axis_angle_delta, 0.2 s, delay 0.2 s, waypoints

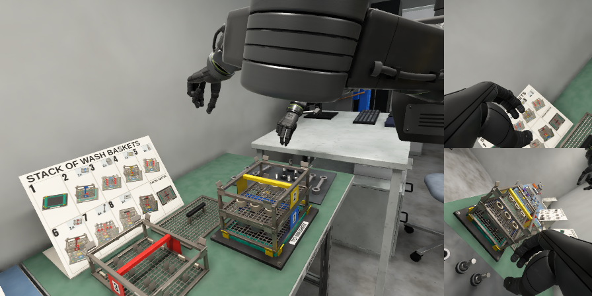R 481 -185 191, 18 10 -98, -2 99 10, 22, tips 13 22 105, 20 57 106, 5 56 105, -8 34 56, -18 33 50. L 524 238 406, 32 -5 -95, -92 20 -32, 26, tips 12 -20 105, 20 -59 105, 5 -58 105, -9 -34 56, -18 -33 50. Base. Camera 97 729 502, 58 -75 -31, -80 -59 -8

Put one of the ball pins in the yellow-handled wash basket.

right position: -1.9 2.2 -5.7; rotation: -0.20 -0.08 0.98 20.0; thumb: 0.0 0.0 0.0; index: 0.0 0.0 0.0; middle: 0.0 0.0 0.0; ring: 0.0 0.0 0.0; little: 0.0 0.0 0.0
left position: 3.6 4.0 2.6; rotation: -0.07 -0.24 0.97 12.1; gripper: 2.7; thumb: 0.0 0.0 0.0; index: 0.0 -0.1 0.0; middle: 0.0 0.0 0.0; ring: 0.0 0.0 0.0; little: 0.0 0.0 0.0
base: 0.0 0.0 0.0
